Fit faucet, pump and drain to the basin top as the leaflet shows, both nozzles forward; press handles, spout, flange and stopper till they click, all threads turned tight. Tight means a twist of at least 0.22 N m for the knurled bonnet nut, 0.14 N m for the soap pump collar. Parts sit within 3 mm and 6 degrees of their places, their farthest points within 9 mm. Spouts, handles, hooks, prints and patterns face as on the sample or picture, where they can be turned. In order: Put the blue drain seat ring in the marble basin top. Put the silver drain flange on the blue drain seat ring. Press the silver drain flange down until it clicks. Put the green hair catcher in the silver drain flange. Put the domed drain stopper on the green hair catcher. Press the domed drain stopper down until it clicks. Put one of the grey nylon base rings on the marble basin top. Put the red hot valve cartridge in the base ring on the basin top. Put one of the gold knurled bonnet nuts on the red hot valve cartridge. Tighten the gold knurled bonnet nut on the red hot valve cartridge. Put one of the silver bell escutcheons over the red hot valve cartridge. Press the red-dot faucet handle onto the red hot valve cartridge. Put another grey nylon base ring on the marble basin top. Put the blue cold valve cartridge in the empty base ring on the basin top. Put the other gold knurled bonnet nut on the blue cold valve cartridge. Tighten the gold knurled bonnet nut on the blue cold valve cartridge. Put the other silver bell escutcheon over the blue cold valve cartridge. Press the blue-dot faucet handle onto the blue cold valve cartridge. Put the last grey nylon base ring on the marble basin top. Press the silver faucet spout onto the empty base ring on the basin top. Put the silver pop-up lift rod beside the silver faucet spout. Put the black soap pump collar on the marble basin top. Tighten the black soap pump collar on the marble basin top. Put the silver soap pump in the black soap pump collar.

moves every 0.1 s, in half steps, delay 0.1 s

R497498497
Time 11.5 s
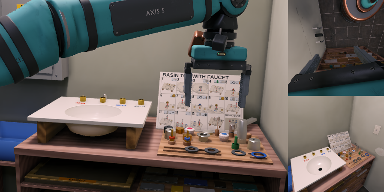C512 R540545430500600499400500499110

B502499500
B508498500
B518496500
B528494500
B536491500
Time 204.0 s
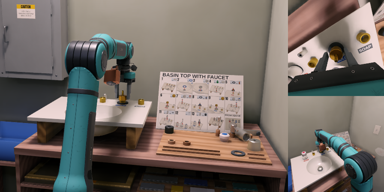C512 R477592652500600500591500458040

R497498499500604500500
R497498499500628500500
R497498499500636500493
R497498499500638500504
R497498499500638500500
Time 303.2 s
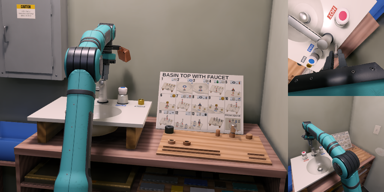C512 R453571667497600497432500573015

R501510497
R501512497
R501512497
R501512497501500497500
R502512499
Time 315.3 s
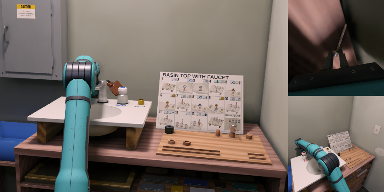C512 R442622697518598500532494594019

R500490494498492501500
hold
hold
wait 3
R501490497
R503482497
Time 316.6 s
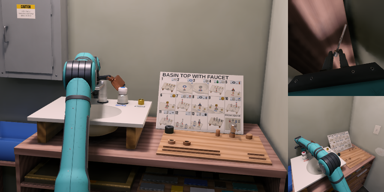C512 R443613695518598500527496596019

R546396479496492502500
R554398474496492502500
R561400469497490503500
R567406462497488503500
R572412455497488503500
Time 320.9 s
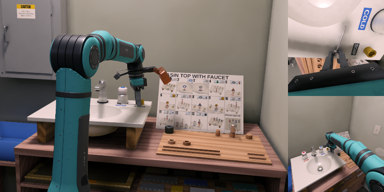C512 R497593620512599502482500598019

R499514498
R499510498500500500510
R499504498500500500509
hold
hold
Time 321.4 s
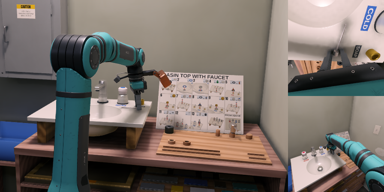C512 R497596620512599502482500598027

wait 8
R497498497501502502500
R497498497500504506500
R497498497499508513500
R497496499496512521500
R497496499496518528500
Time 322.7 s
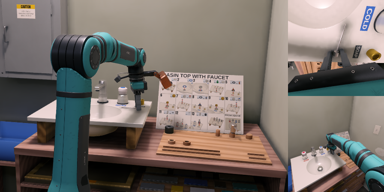C512 R497597620508600502485500599027

R497496499497520534500
R497496499498522538500
R497496499499522539500
R496496500501524539500
R496494500501524539500
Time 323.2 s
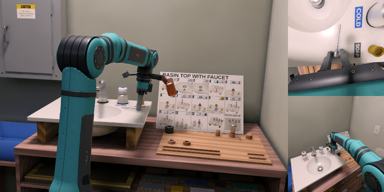C512 R497597620484599500499500600027

R497494499503524538500
R497494499503522540500
R497494499505522539500
R496494500507522538500
R496494500509524537500
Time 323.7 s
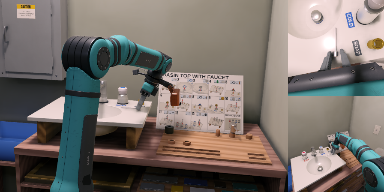C512 R496596620456589508518500598027

R496494500509524537500
R497496499509524537500
R498496501511520537500
R498496501512514534500
R497496499511508532500
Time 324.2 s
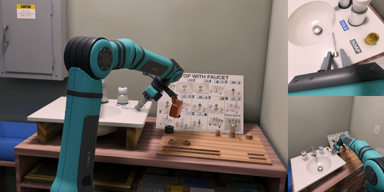C512 R496596621438576521532500595027

R497496499510504524500
R497498497507500517500
R497496497504500509500
hold
R499498498
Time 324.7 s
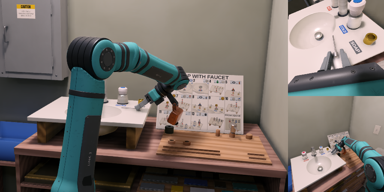C512 R496595621428564526534500594027

R499498498
hold
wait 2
R497496499500500500483
hold
hold
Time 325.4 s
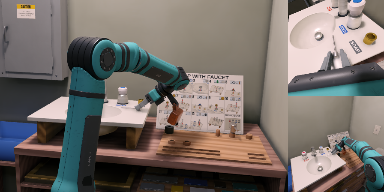C512 R496596621428564526534500594017

R499498498500500500493
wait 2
R498490496
R497482497
R497466499500500496500
R498452501499500492500
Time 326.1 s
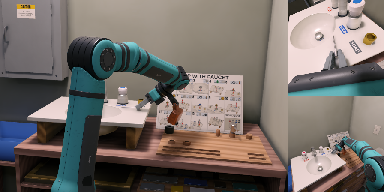C512 R496595621428564526534501594015

R497432503497498486500
R496416506492498481500
R495402515492498475500
R495398524490498470500
R490398534487498464500
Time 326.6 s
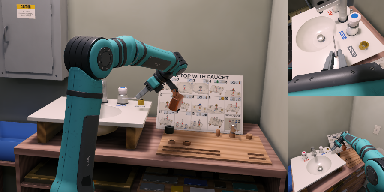C512 R496582622434572523533500594015

R486404545486498460500
R483412553485498459500
R480424556487496458500
R475436560486496456500
R470448564486496456500
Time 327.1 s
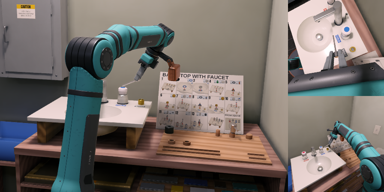C512 R494563631457589514532500595015

R466458566486498456500
R463466567487498458500
R459476564487498458500
R455482564486498456500
R451490561486498456500
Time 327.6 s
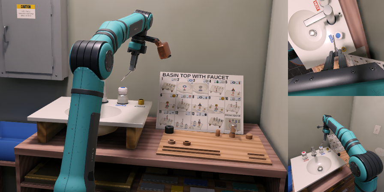C512 R487555645486599504530500595015

R447496561488496455500
R445504557488496455500
R442508554488496455500
R438514549486498456500
R436518544486498456500
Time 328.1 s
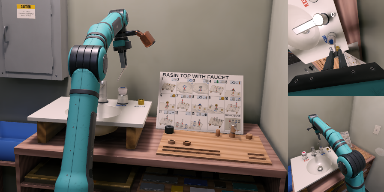C512 R476555659521598494528500596015

R433524538488498455500
R431528532489496457500
R432532524490498459500
R435536516489498463500
R443538508493498473500
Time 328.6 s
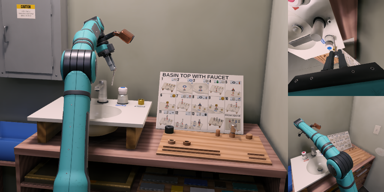C512 R464559666547587488526500597015

R451536503
R465530499
R480522498
R490512497
hold
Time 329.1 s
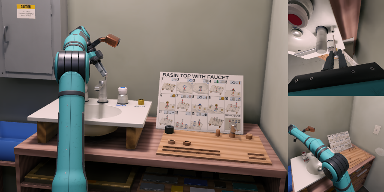C512 R454567667558580485525500597015

R499500498
hold
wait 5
R503498497
hold
hold
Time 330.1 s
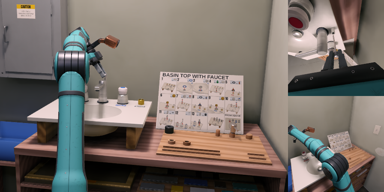C512 R454568667557581485525500597015

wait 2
R500500500
R500504500
R500508500
R500512500
R502512499
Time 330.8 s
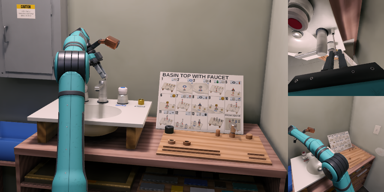C512 R454569667557581485525500597015

R502512499
R501512497
R501512497
R501512497
R501514497
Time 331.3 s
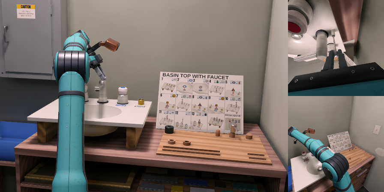C512 R454572667557581485525500597015

R501512497
R501512497
R501512497
R501512497
R501512497
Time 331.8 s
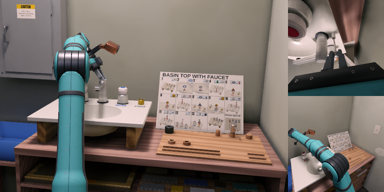C512 R454575667557581485525500597015

R501512497
R501512497
R501512497
R501510497
hold
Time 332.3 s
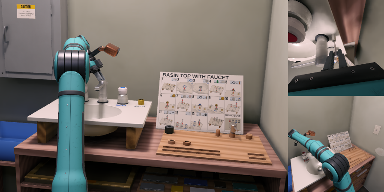C512 R454578667557581486525499597015

R501498497
R502498499
hold
hold
hold
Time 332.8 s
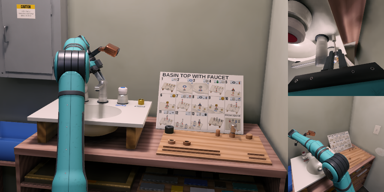C512 R454578667557581485525500597015

hold
R501498497500500500511
hold
hold
hold
hold
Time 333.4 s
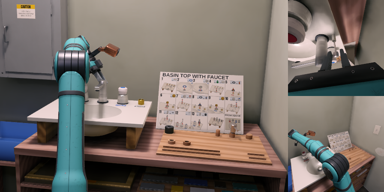C512 R454578667557581485525500597026

hold
hold
hold
hold
hold
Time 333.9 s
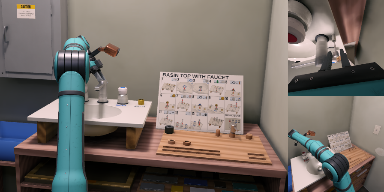C512 R454578667557581485525500597026

hold
hold
hold
hold
R502484499500502500500
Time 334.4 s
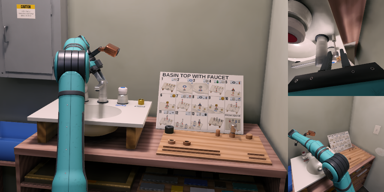C512 R454578667557581485525500597026

R501468497
R507442495501500502500
R516424491502496504500
R543430478502488510500
R572448464504482516500
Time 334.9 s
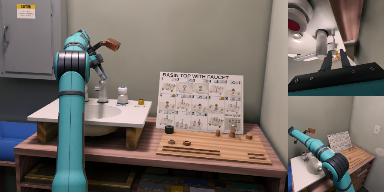C512 R455569667556581486525500597026

R599480451504474520500
R611504444505470524533
R615524442504468524500
R613536443504470524500
R613540443502470525500
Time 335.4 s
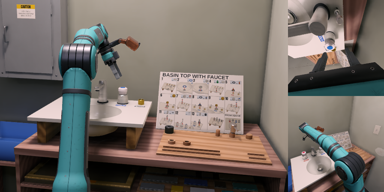C512 R475568657545589497506501600059

R610544442502470525500
R610544442500470526500
R609546440499470524500
R609546440496470523500
R608550441496470523500
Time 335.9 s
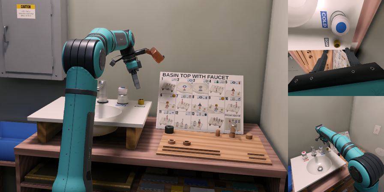C512 R498577646528596504485500599059

R606554442495470524500
R604558442494472522500
R599564442493472520500
R597570445493474520500
R589580448492476518500
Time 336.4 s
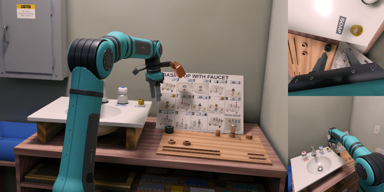C512 R519590635511599504464500593059

R581588454493478516500
R560590462494484511500
R541584473497488508500
R521566483
R510546492
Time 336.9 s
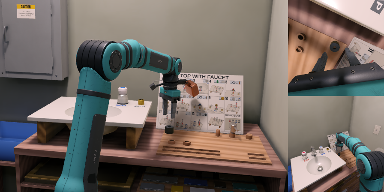C512 R533608627500600500452500588059

R502524495
R499508498500500500500
hold
hold
hold
hold
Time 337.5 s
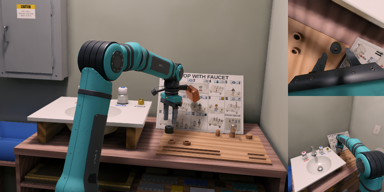C512 R534612626500600500452500588059

hold
R495496498
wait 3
R499498498
hold
hold
R499506498
R498516496
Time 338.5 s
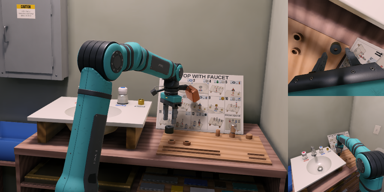C512 R534613626500600500452500588059

R498528496
R497532499
R497528499
R497520499
R499512498
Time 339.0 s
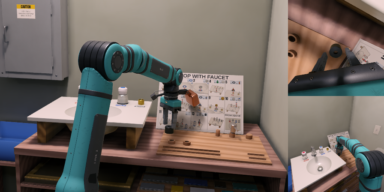C512 R534619626500600500452500588059

R499504498
hold
R497496499500500500479
hold
hold
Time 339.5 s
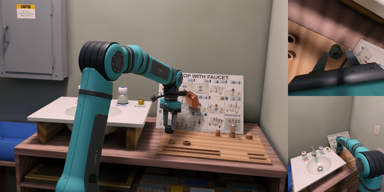C512 R534619626500600500452500588042

R499498498500500500494
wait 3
R499484498
R497466499499496498500
R492430501501482497500
R485402506502462499500
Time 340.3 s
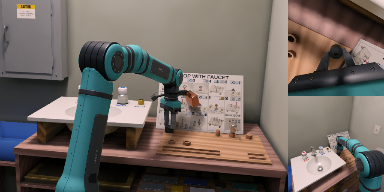C512 R534618626500600500452500587041

R477388512502434499500
R468392517500410500500
R463410521500392500500
R460426525500386500500
R462442524501384502500
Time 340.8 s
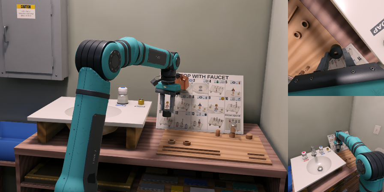C512 R529598629501600500418501557041

R462452522501384502500
R460458523501382502500
R460462523500382500500
R460466523500384500500
R460470523500384500500
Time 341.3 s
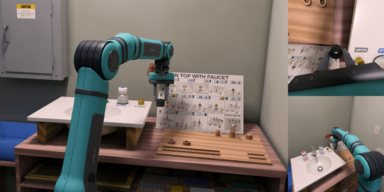C512 R522589634500600500403500477041

R462472522501384502500
R462474522501382502500
R462476522501382502500
R460476525500384500500
R462478524500384500500
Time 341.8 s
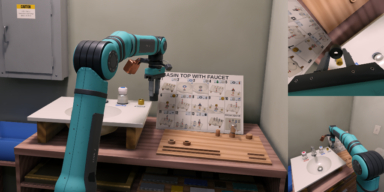C512 R513583640500600500459500409041

R460480525500384500500
R462482522500382500500
R462484522500384500500
R462488522500386500500
R462492522500390500500
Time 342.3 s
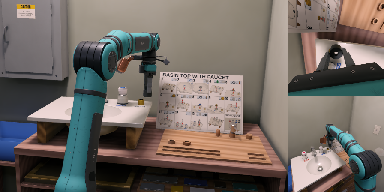C512 R507580644500600500532500405041

R466502518500404500500
R473508513500420500500
R480516508500444500500
R487518505500464500500
R493514503
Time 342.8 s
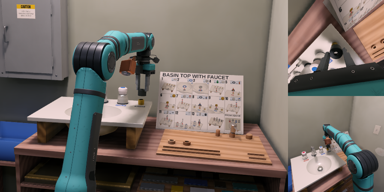C512 R501581648500600499583500444041

hold
hold
R498498496
hold
hold
hold
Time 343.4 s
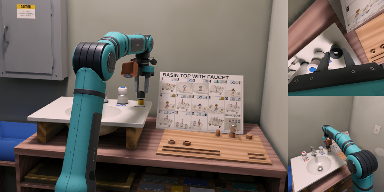C512 R500583649500600499587500450041

hold
R499500498
R499504498502498499500
R499508498
R499510498
R499510498
